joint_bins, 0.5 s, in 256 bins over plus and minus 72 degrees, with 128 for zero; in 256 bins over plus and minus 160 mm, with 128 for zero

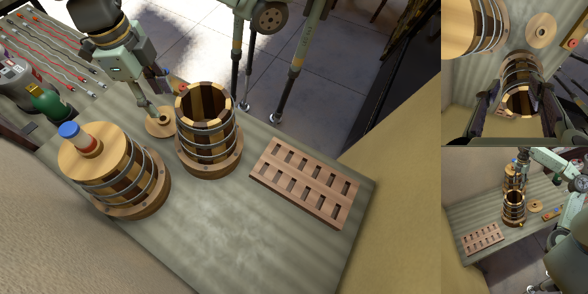R joints 66 115 -74 85 -54 104 105, 696 -104 287, -5 19 -98, -96 -26 -1, 55. Torso joints 609. Base. Camera 914 148 652, -41 -19 -89, -41 91 -1

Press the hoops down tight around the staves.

129 123 124 131 124 125 126 117 128 128 128 128
